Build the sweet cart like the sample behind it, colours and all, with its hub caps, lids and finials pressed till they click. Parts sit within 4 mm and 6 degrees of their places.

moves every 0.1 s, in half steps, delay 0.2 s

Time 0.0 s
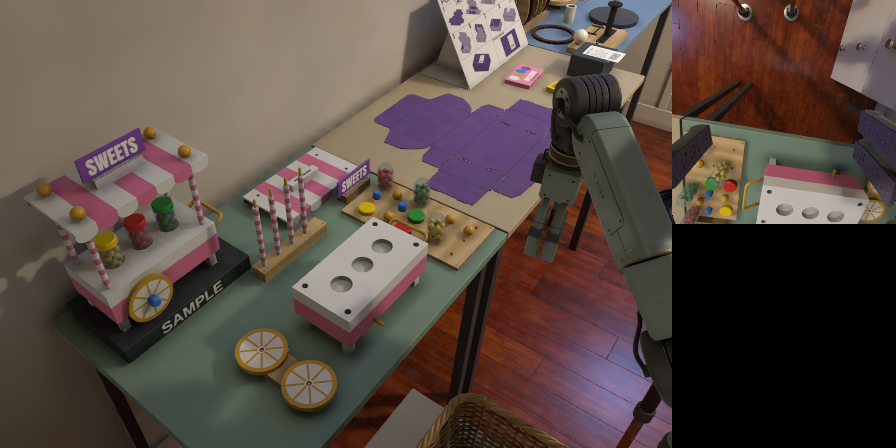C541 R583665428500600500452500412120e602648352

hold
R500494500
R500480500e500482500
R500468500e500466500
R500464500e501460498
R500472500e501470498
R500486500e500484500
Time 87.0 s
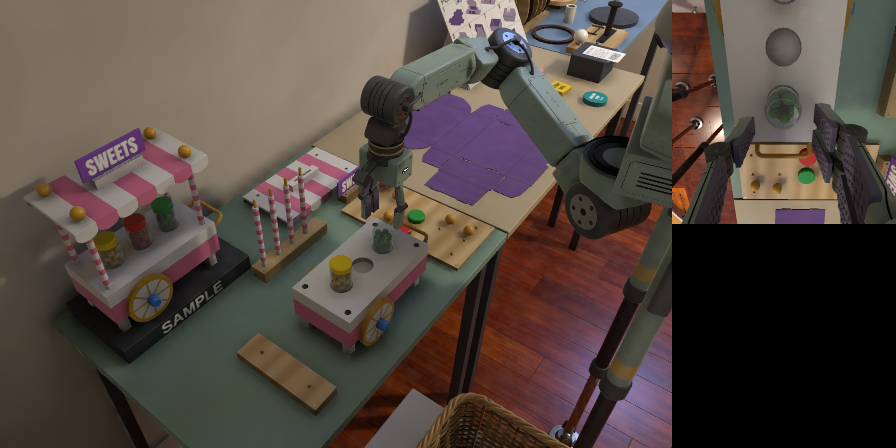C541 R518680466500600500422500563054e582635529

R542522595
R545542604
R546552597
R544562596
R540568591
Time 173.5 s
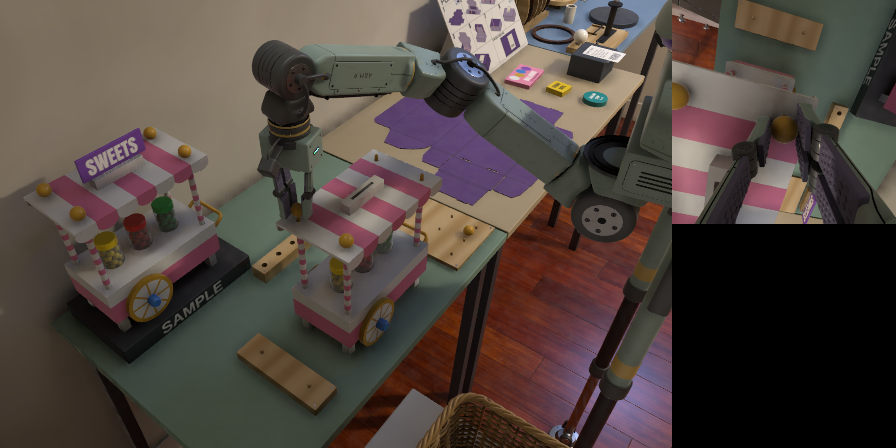C541 R479656437500600500409500541022e548626485

R500514500
R500514500
R497520500
R497522500
hold
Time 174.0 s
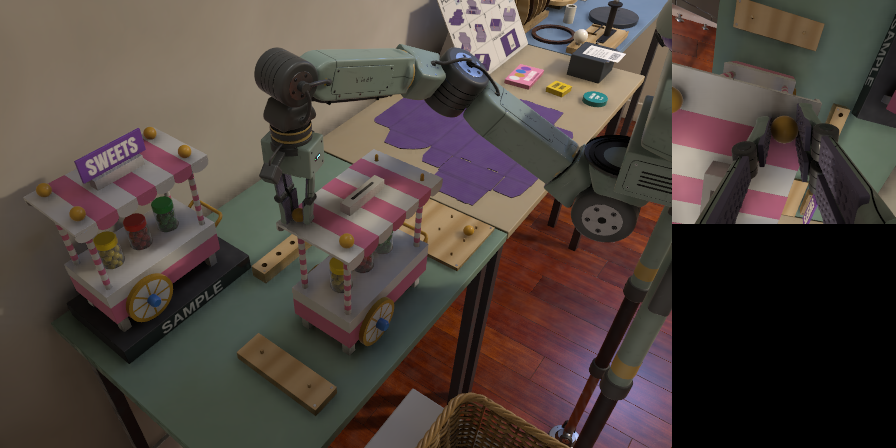C541 R479658437500600500409500541022e548627487

hold
hold
R497510500
R497502500501500498513
R497500500
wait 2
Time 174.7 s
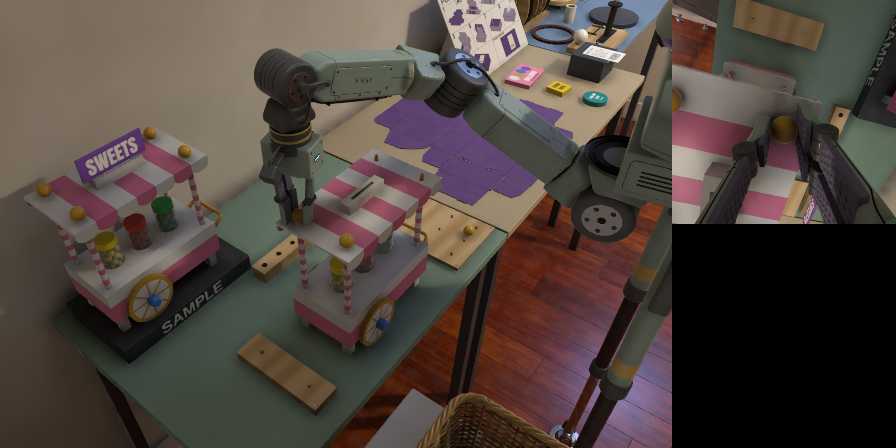C541 R479658437500600500409500541024e548627486

hold
hold
R500498500
R500484500
R499470502
R499464512
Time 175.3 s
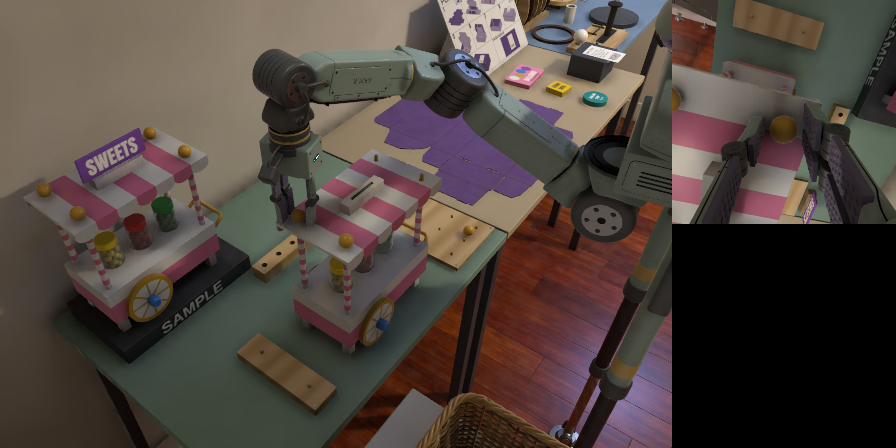C541 R479657437500600500409500541035e548626486

R496468529
R493484564
R493502596
R502522613
R513538615
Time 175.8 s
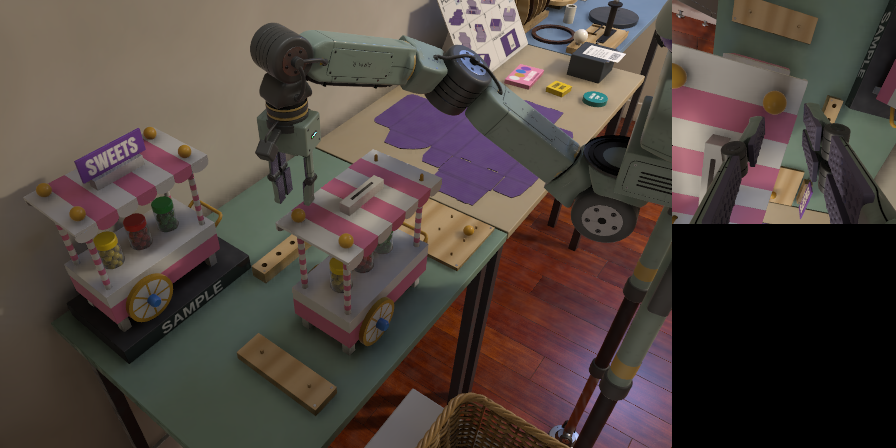C541 R478651447500600500409500541035e551625489

R523550608
R534558603e557516588
R543564600
R549564592
R554568586
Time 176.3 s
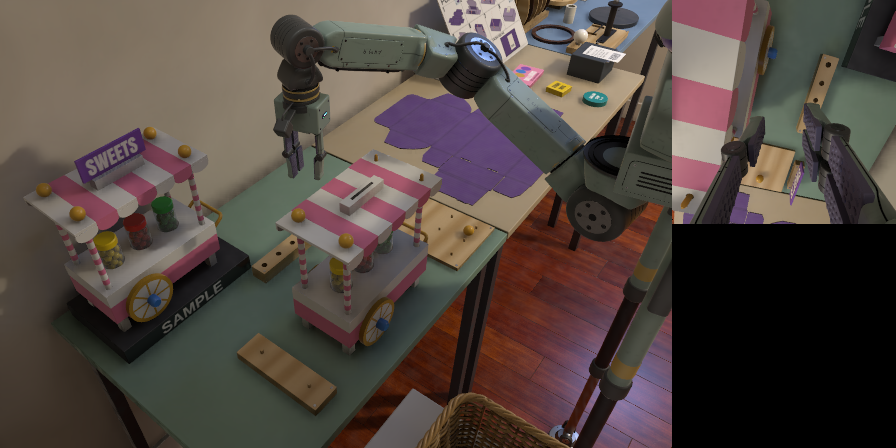C541 R484663477500600500409500541035e564629513

R558570584
R561568579
R566570580
R568570576
R571572576
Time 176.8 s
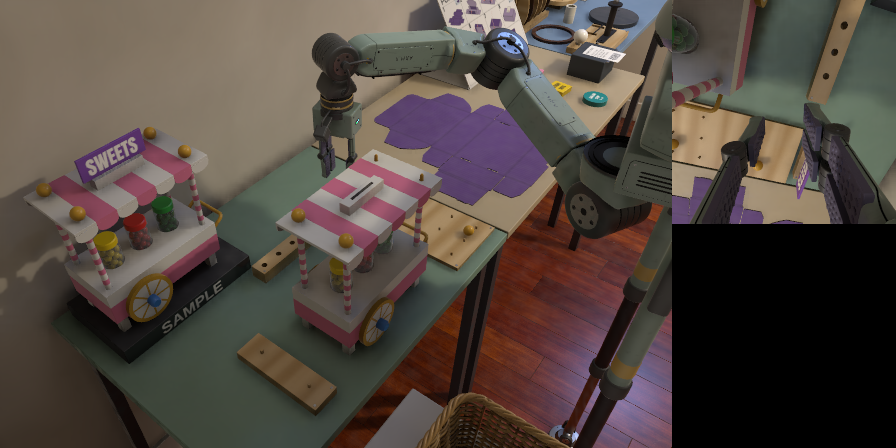C541 R499682500500600500409500541035e585638533

R569570575
R571570576
R571568573
R568566574500500500500
R559560565
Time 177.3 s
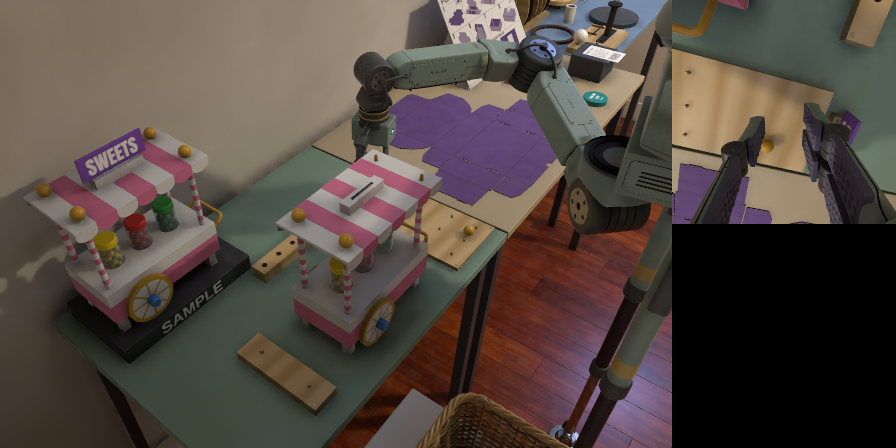C541 R519701521500600500409500541035e608649543

R549554552
R527542532
R511532513
R502516501
hold
